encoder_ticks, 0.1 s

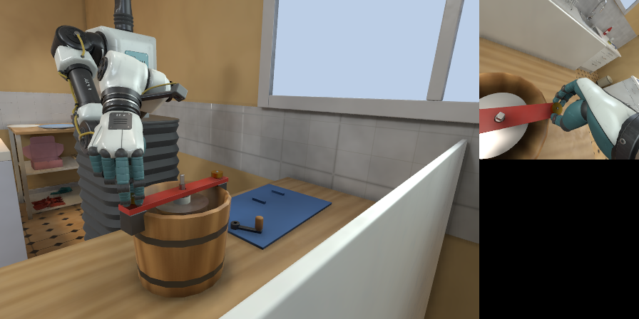R joints 36 4 87 -15 -90 26, 586 -307 199, 0 1 -100, 85 -52 -1, 20, tips 14 29 124, 25 63 125, 6 64 125, -10 41 58, -21 40 53. Torso joints 421. Base. Camera 986 -513 366, -62 75 -23, 76 65 4
2455,2089,3041,1883,1023,2346,20,14,29,124,25,63,125,6,64,125,-10,41,58,-21,40,53,421,0,0,2048

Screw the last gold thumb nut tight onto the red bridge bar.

2509,2032,2916,1680,971,2619,5,16,43,120,23,57,123,5,58,123,-10,42,57,-21,41,52,421,0,0,2048
